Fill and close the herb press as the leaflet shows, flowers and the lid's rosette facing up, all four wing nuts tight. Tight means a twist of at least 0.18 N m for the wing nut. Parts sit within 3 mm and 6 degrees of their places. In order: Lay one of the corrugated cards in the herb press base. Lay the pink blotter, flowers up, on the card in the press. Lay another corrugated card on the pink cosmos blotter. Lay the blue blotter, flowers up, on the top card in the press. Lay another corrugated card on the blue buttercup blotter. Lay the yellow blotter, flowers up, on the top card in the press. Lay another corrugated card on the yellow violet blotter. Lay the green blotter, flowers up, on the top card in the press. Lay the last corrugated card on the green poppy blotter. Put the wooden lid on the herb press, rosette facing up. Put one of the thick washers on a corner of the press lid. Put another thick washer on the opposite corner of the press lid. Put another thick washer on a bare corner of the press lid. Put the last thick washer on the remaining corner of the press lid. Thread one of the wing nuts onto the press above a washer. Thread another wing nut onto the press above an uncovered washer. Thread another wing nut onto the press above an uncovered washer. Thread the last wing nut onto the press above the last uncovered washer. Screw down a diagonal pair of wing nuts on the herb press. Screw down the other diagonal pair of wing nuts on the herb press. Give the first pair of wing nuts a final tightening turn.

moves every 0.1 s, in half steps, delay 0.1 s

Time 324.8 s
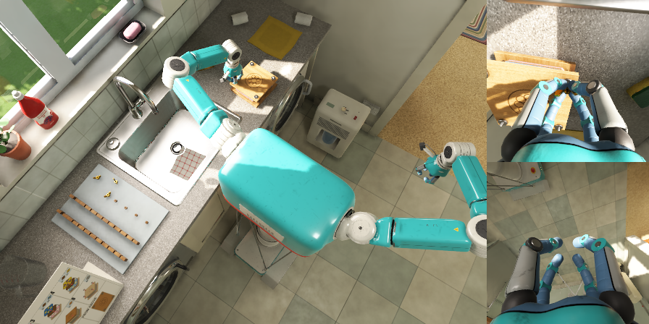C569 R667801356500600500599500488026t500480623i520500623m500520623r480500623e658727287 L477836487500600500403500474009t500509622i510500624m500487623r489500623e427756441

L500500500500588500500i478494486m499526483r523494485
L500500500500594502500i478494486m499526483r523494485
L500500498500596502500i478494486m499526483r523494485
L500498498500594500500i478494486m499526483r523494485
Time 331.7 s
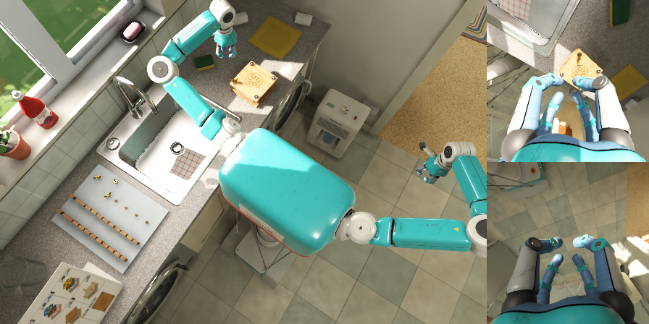C569 R667801356500600500599500488026t500480623i520500623m500520623r480500623e658727287 L474768473500600500428500569025t500519623i519500623m500481623r481500623e422738429

hold
B497500505
B490500515
B482500529
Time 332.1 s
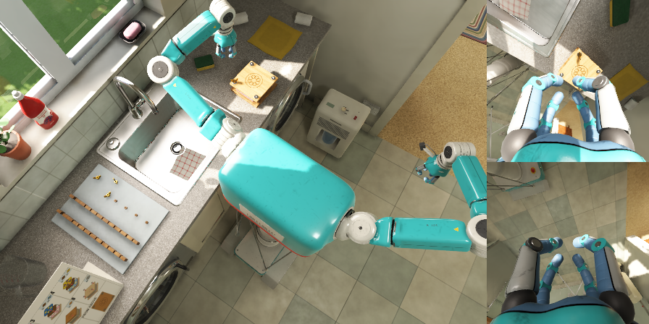C569 R667801356499600500599500488026t500480623i520500623m500520623r480500623e658727287 L474768473499600500427500569025t500519623i519500623m500481623r481500623e421738429

R493494493 L490494492 B475500541
B469501552
R498498502 L498498496 B464501563
B459501576
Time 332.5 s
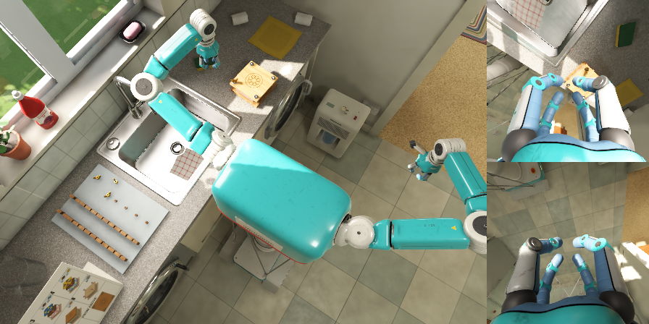C569 R658801360500600500600500498026t500480623i520500623m500520623r480500623e657727290 L455768458500600500421500562025t500519623i519500623m500481623r481500623e407738409

B455502585
L498496496 B453502592
R500498500 L498496498500498500500 B452503602
B453503604
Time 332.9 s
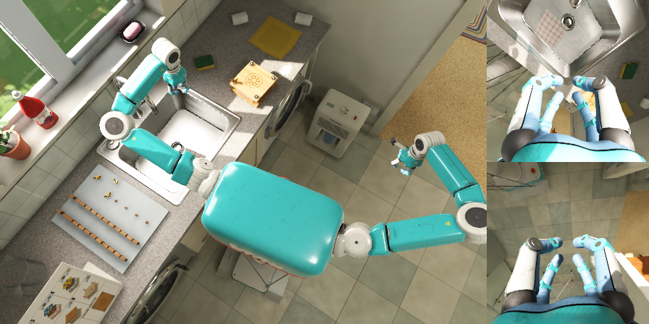C569 R643801365500600500599500515026t500480623i520500623m500520623r480500623e653727297 L426768426500600500412500547025t500519623i519500623m500481623r481500623e387737369

B454503603
B457504600
B462506593
B468507585
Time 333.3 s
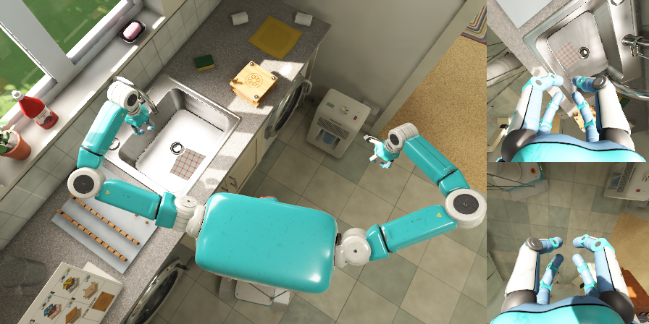C569 R623801371500600500594500535026t500480623i520500623m500520623r480500623e648727307 L398768385500600500404500527025t500519623i519500623m500481623r481500623e372737321

B474507576
R502498501 B481507566
B489508553
L500498504 B496508536
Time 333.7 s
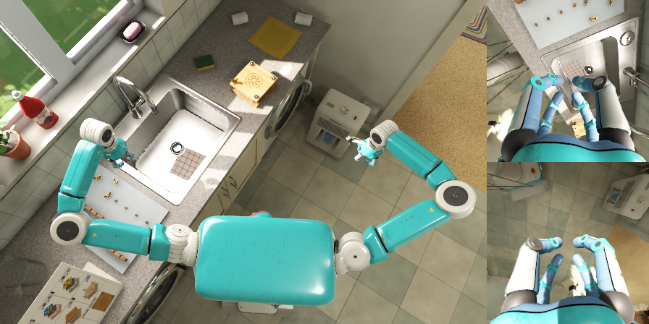C569 R609801374500600500588500548026t500480623i520500623m500520623r480500623e643727313 L384768356500600500401500513025t500519623i519500623m500481623r481500623e368737289

R501500503 L501500507500502500500
hold
R506498497 L504496500
hold
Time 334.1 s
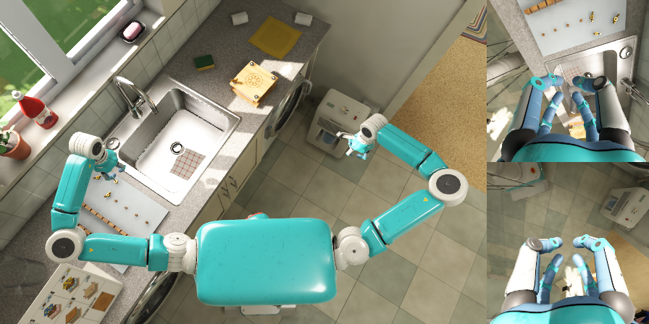C569 R602801379500600499584500554026t500480623i520500623m500520623r480500623e640727320 L379768348500600500400500507025t500519623i519500623m500481623r481500623e367737279

hold
hold
hold
hold
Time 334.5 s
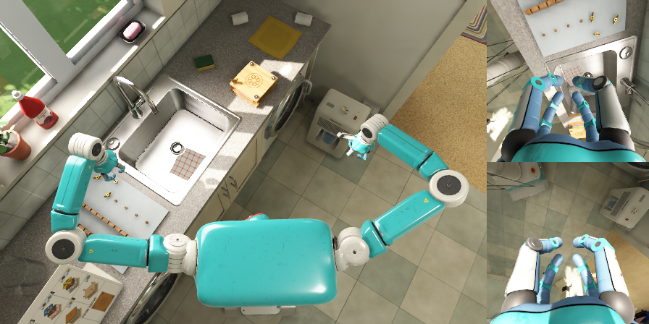C569 R602801379500600500584500554026t500480623i520500623m500520623r480500623e640727320 L379768347500600500400500507025t500519623i519500623m500481623r481500623e367738280

hold
L488510505 B500500500
L475528516
L459548526
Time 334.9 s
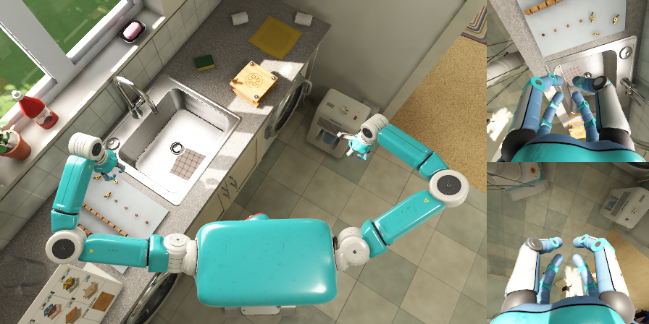C569 R603801379500600500584500554026t500480623i520500623m500520623r480500623e640727320 L378769348500600500400500507025t500519623i519500623m500481623r481500623e367738279

L444564536
L433574544
L432578543
L433582539
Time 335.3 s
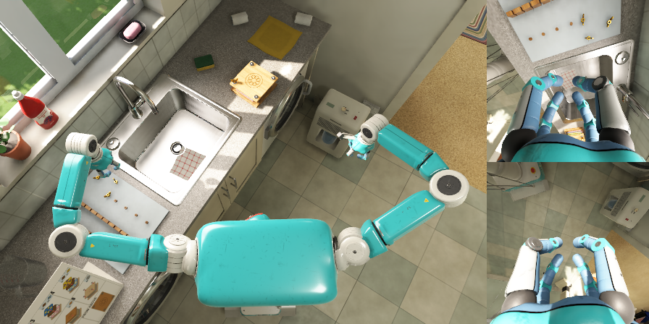C569 R603801379500600500584500554026t500480623i520500623m500520623r480500623e640727320 L367783355500600500400500507025t500519623i519500623m500481623r481500623e365744284

L438588535
L445594527
L451600519
L459606508
